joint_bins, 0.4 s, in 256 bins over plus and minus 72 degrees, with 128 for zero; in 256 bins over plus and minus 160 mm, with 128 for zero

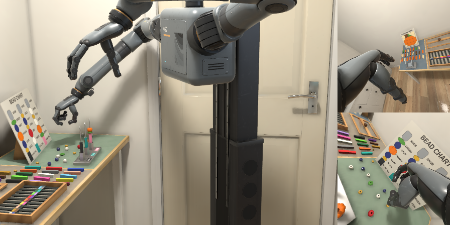R joints -24 88 -15 95 97 -12 -14, 422 -583 121, 6 1 -100, 100 4 6, 13, tips 17 26 108, 26 67 109, 6 44 75, -13 40 66. L joints 78 118 -65 128 -87 56 -143, 466 274 470, 6 -1 -100, -100 0 -6, 96, tips 17 13 122, 29 -106 123, 6 -107 125, -18 -107 121. Torso joints 804. Base. Camera 723 1416 639, -36 -90 -23, -93 38 -2

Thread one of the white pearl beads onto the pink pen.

146 100 138 102 144 93 70 35 128 128 128 128 128 128 128 128 128 128 128 128 128 127 128 127 127 128 128 255 128 128 128 128 128 128 128 128 128 128 128 128 128 128 128 128
